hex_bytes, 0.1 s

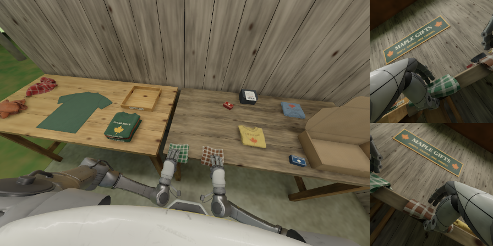R 163 728 278, -1 50 87, 8 -87 49, 48, tips 13 19 134, 25 83 135, 7 84 135, -11 83 132. L -47 727 312, 27 50 82, -7 86 -50, 50, tips 13 -16 134, 25 -83 136, 7 -82 135, -11 -82 132. Base. Head 9 52. Camera 732, 0 78 62, 100 0 0

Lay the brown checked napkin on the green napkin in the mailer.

8078027F48008008009A880E8058008007E88008007EA8008007E48017FE7FC7F58008008009978067EA80080081380080080E80080081C800800800800800800
